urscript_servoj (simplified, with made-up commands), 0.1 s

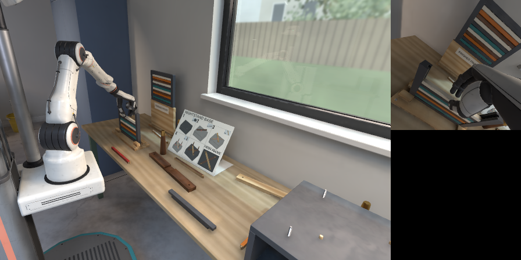R joints -60 26 95 -59 48 68, 479 536 956, 3 1 -100, 98 18 3, 17, tips 22 48 176, 33 86 177, 9 85 177, -15 61 80, -31 59 73. Torso joints 499. Base. Camera 71 -948 1461, 52 77 -38, 84 -54 5
servoj([-1.0462, 0.4554, 1.6526, -1.0289, 0.8434, 1.1865])
rq_move(224)
set_thumb([0.022, 0.048, 0.176])
set_index([0.033, 0.086, 0.177])
set_middle([0.009, 0.085, 0.177])
set_ring([-0.015, 0.061, 0.080])
set_little([-0.031, 0.059, 0.073])
set_torso([0.499])
set_base([0.000, 0.000, 0.0000])

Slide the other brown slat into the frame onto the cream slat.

servoj([-1.0360, 0.3923, 1.6638, -1.0180, 0.8889, 1.1593])
rq_move(209)
set_thumb([0.022, 0.044, 0.176])
set_index([0.033, 0.090, 0.178])
set_middle([0.009, 0.089, 0.177])
set_ring([-0.015, 0.059, 0.085])
set_little([-0.030, 0.056, 0.080])
set_base([0.000, 0.000, 0.0002])
